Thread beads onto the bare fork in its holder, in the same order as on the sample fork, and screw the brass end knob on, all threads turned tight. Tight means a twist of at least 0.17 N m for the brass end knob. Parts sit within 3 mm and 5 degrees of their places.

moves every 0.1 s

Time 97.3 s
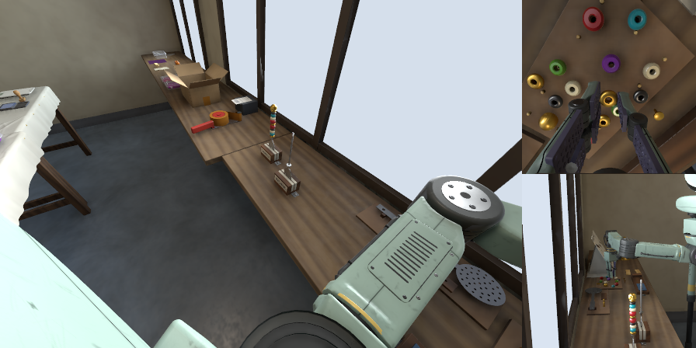C543 R642624233500600500463500407020e580567298

R484459522500497500500
R473463537500492500500
R466472546500488501500
R463479551500485501500
R462483553500484501500
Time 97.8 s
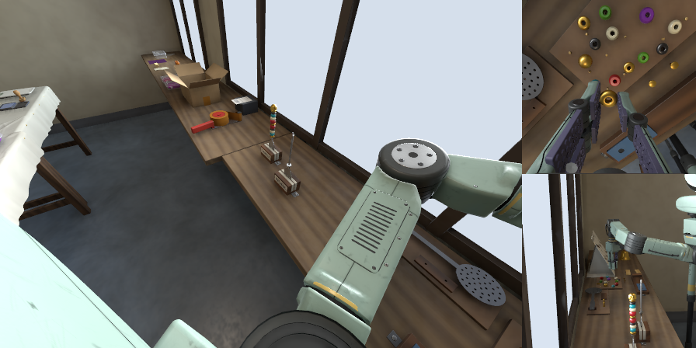C543 R627606252501600500479500402020e562557314

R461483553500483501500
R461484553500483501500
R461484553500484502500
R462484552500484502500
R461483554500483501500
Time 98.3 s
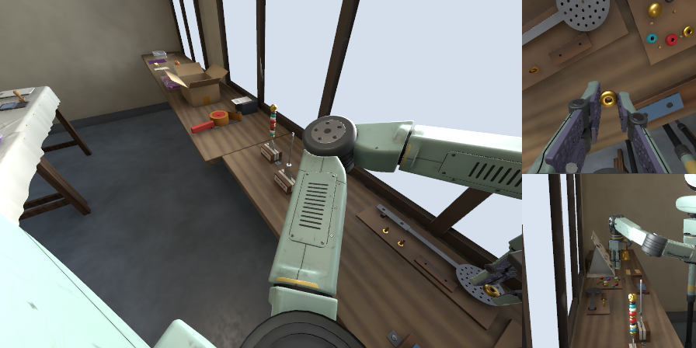C543 R606597281500600500509500400020e531555328

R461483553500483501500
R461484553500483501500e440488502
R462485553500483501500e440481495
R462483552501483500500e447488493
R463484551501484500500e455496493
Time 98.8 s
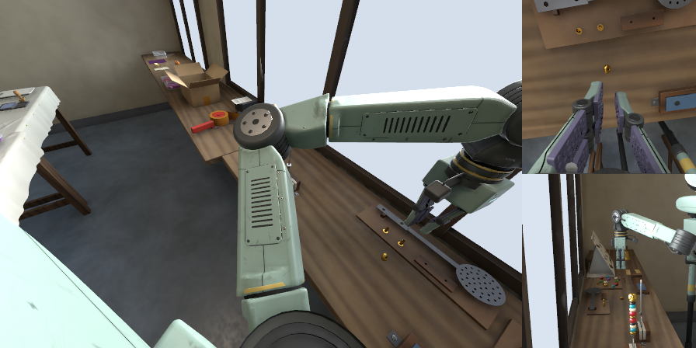C543 R585587309501600500540499408014e499550328

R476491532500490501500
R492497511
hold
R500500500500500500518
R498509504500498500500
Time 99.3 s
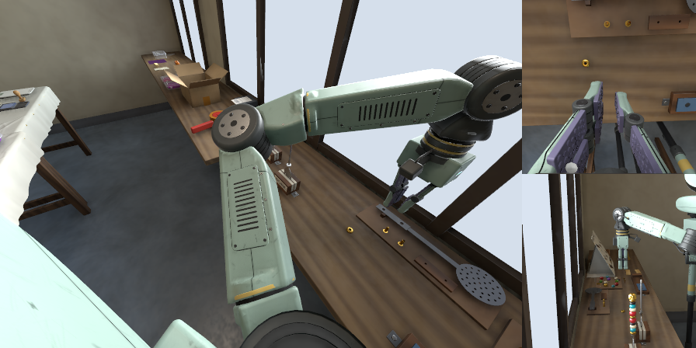C543 R578585318500600499548499412015e492550327

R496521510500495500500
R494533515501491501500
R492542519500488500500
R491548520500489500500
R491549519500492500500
